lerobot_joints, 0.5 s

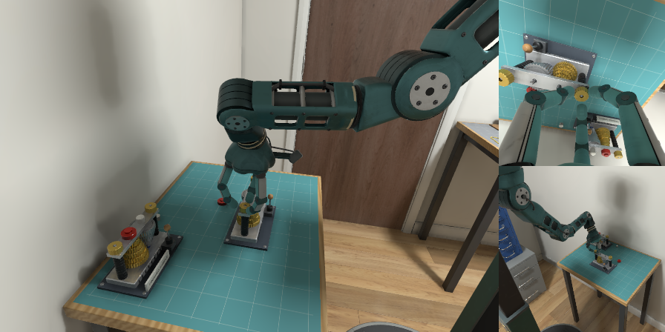R joints -10 30 59 -37 -101 -67, 537 11 110, 8 1 -100, 27 96 3, 28, tips 0 -22 153, 19 11 152, -19 11 153. Torso joints 824. Base. Camera 439 497 461, 16 -87 -47, -98 -20 3
{"j1.pos": -9.6, "j2.pos": 30.3, "j3.pos": 58.6, "j4.pos": -36.8, "j5.pos": -101.2, "j6.pos": -66.6, "grip.pos": 19, "thumb_x.pos": 0.0, "thumb_y.pos": -22.4, "thumb_z.pos": 152.6, "index_x.pos": 19.0, "index_y.pos": 11.0, "index_z.pos": 152.3, "middle_x.pos": -19.1, "middle_y.pos": 11.0, "middle_z.pos": 152.5, "t1.pos": 824.0, "forward.pos": 0.0, "left.pos": 0.0, "turn_left.pos": 0.0}

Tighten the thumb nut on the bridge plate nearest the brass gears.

{"j1.pos": -8.6, "j2.pos": 15.8, "j3.pos": 80.7, "j4.pos": -33.9, "j5.pos": -68.7, "j6.pos": -121.1, "grip.pos": 19, "thumb_x.pos": 0.0, "thumb_y.pos": -22.4, "thumb_z.pos": 152.5, "index_x.pos": 19.0, "index_y.pos": 10.8, "index_z.pos": 152.1, "middle_x.pos": -18.5, "middle_y.pos": 10.5, "middle_z.pos": 151.8, "t1.pos": 824.0, "forward.pos": 0.0, "left.pos": 0.0, "turn_left.pos": 0.0}
